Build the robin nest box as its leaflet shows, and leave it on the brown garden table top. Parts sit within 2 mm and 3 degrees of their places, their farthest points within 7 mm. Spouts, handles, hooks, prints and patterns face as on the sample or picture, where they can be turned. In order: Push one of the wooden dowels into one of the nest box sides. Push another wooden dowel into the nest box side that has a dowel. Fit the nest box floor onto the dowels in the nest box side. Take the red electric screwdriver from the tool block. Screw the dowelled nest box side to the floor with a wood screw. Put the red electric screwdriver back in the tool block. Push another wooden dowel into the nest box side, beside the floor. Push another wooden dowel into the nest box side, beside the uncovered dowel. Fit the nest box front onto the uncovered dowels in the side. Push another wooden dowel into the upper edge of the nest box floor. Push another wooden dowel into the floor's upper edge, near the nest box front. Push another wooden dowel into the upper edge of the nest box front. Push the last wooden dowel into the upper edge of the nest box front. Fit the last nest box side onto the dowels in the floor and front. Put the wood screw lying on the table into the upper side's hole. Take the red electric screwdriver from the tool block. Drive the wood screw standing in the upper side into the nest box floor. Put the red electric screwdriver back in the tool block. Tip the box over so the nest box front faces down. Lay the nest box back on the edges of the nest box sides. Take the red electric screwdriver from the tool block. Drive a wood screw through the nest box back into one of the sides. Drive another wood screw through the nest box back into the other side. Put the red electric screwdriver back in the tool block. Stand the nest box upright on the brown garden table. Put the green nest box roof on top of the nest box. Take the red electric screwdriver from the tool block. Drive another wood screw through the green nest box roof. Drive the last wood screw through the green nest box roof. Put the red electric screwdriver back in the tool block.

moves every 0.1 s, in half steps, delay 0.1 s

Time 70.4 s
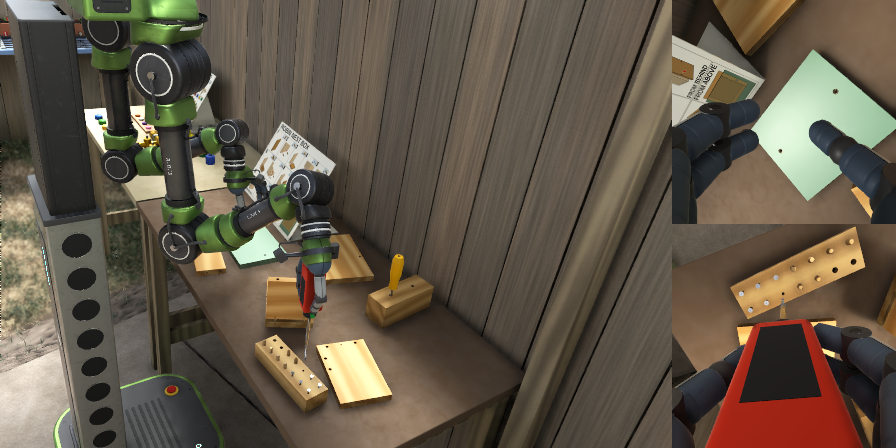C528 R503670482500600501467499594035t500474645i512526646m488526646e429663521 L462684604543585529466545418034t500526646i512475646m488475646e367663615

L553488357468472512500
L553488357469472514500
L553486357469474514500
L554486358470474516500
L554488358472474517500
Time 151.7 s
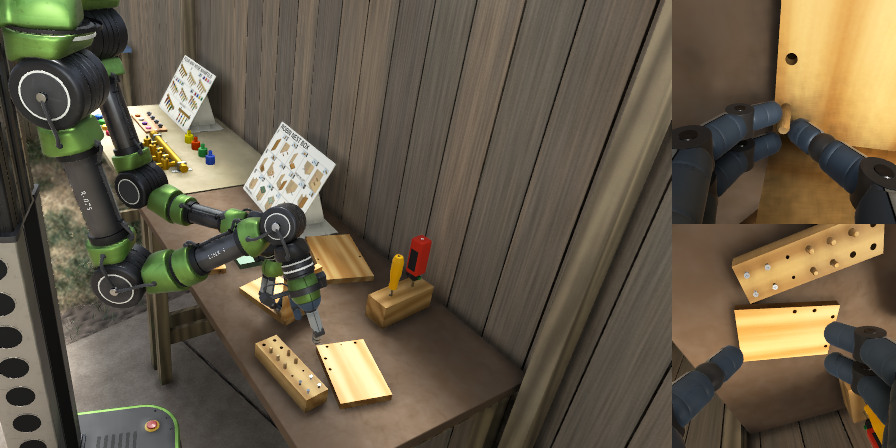C528 R503678471517596524457485589055t500463645i512535647m488535646e409661477 L483720541507599484568507573004t500512645i512490647m488491646e388658572

Li500497500m500497500
Li500498500m500497501
L498496501t500501501
L498486501
L496474501m500499500
L496468500502500499500
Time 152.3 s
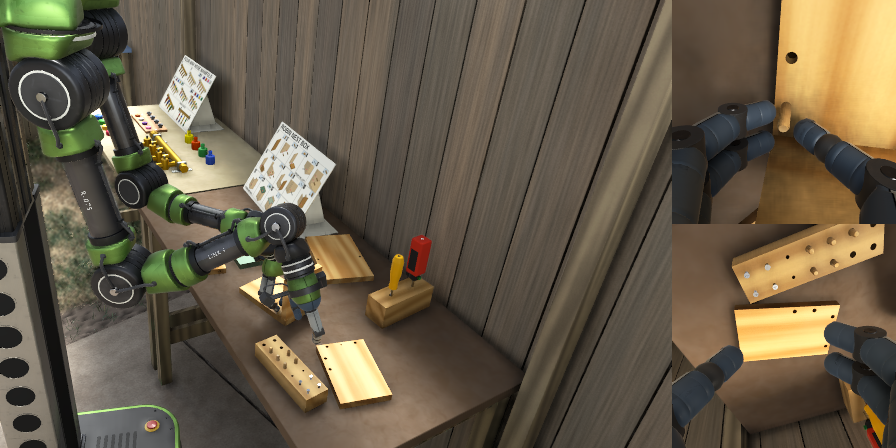C528 R503678471517596524457485589055t500463645i512535647m488535646e409661477 L483719541507599484568507573012t500516646i512486647m488487647e388658572

L493472498504500500500
L492480497510500503500
L490488495510498505500
L489494494513498506500
L486498492513500506500
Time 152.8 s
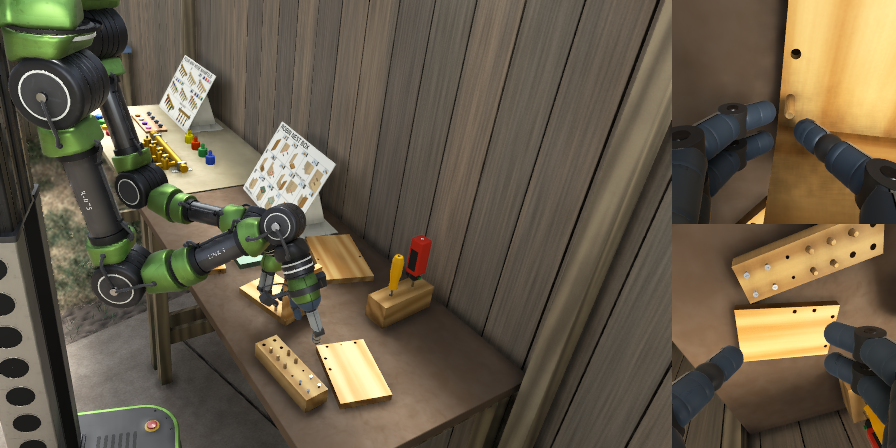C528 R503678471517596524457485589055t500463645i512535647m488535646e409661477 L482715540505599489568505574012t500516646i512486647m488486647e389658571

L486500492513500506500
L486500492513500506500
L486504492512500504500
L487510494512500504500
L490520495
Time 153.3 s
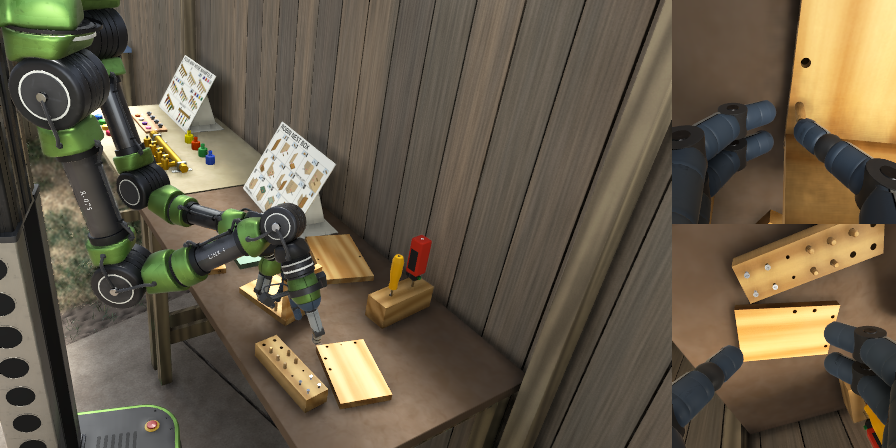C528 R503678471517596524457485589055t500463645i512535647m488535646e409661477 L480716539502600497567501574012t500516646i512486647m488486647e391657568

L493528498
L494532500
L494532500
L494528500
hold
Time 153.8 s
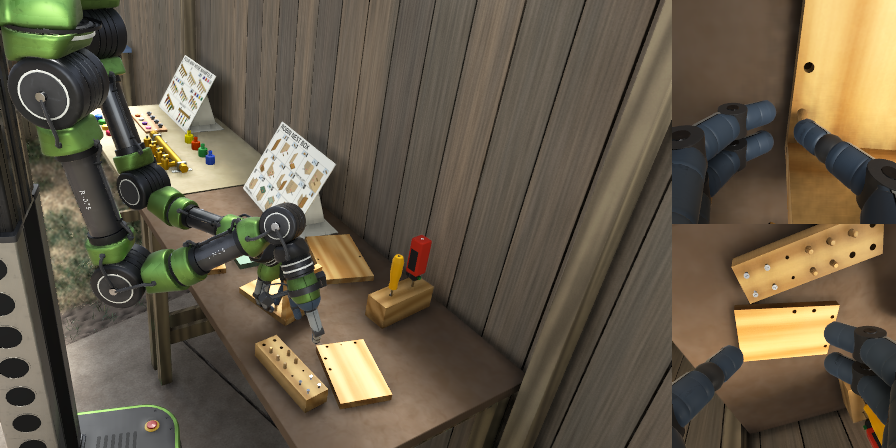C528 R503677471517596524457486589055t500463645i512535647m488535646e409661477 L480718538502600501567498574012t500515645i512486647m488486647e392656567

hold
hold
R492512512496494501500t500504500i500496500m500496500 L494500500
R482526526493486503500t500512500i500488500m500488500 L491478504
R467546547485474506500i500488500 L484456524494500500500t500501502
R454558563481466507500t500512500i500488500m500488500 L476436548490502495500
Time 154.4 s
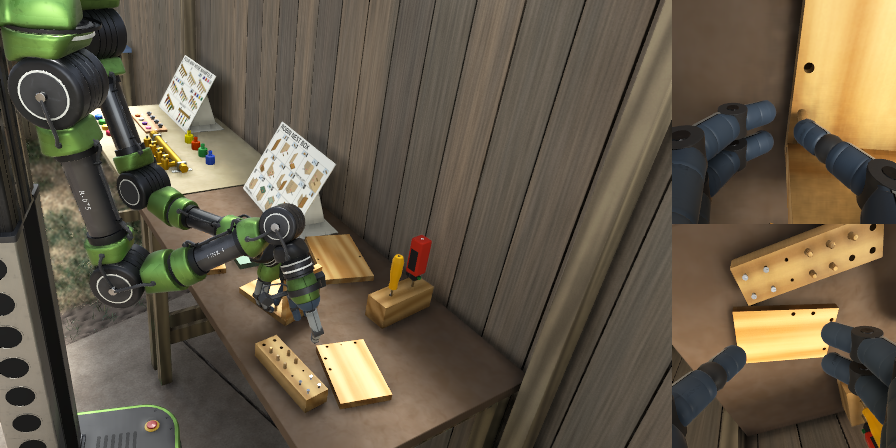C528 R502680473515596522454487588041t500470645i512528647m488528646e406661477 L479718538501600501567499574013t500516646i512486647m488486647e391657568

R444568576478458509500t500512500i500488500m500488500 L467436569488502492500t500500499
R438576582476456510500t500504499i500496499m500497499 L462448579488502492500t500500499
R437580585476454510500t500518493i500485495m500486495 L466464573488502492500
R440582584476454510500t500503499i500497499m500498499 L474474560
R448578574478458509500t500515494i500487496m500488496 L485486538494500496500
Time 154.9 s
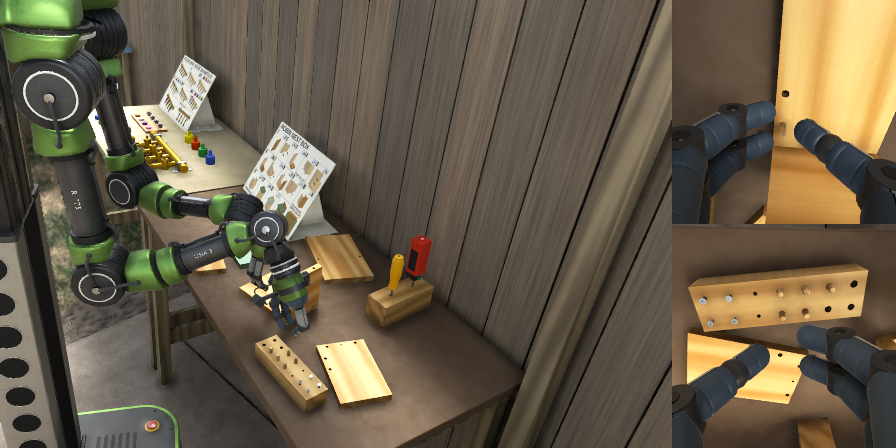C528 R492692485506599512435495576014t500484643i512515645m488516645e396663478 L474708549505600494568501573013t500516645i512486647m488486647e381660575

R456572562481466507500t500495504i500503503m500503503 L490492519
R467566543488476507500t500504499i500496499m500497500
R479556523t500492504i500506503m500505503
R489540511
R495522504500498500500
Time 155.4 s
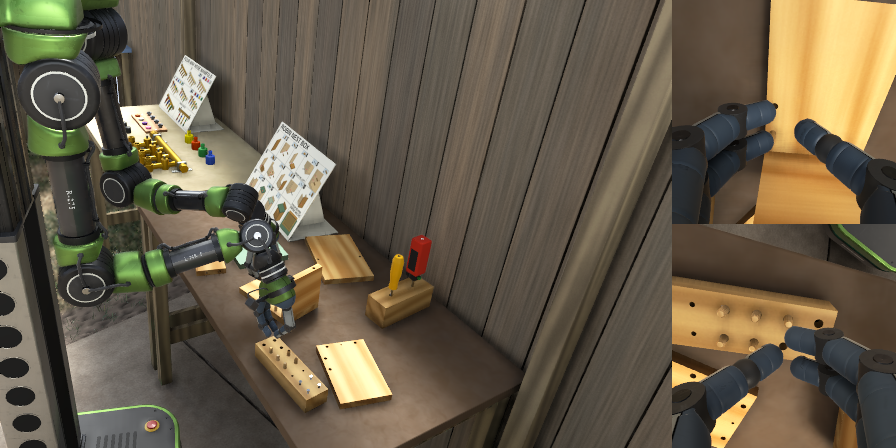C528 R484706496500600500420500560003t500490643i512510645m488511645e390663477 L472706554507599491568501573013t500516645i512486647m488486647e377661578

hold
Ri500501500
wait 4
R497498499
hold
hold
R498514501
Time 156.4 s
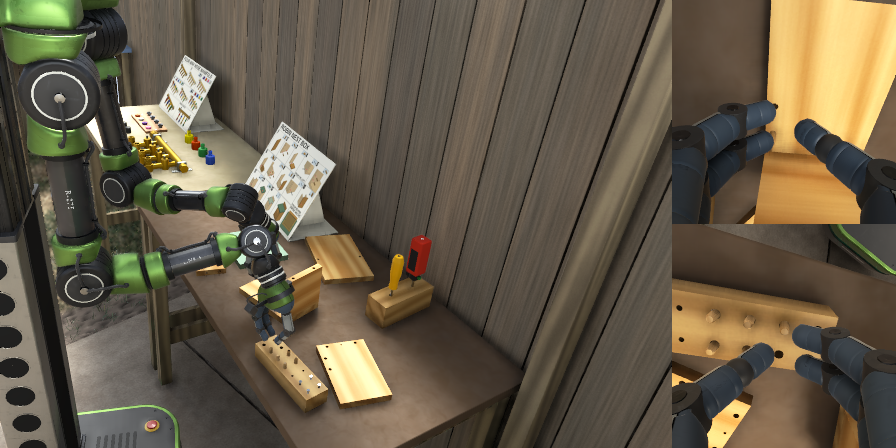C528 R484709496500600500420500560012t500485645i512514647m488514647e389663477 L472706554507599491568501573013t500516645i512486647m488486647e377661578

R498530501
R498538501
R498536501
R498530501
R498522501
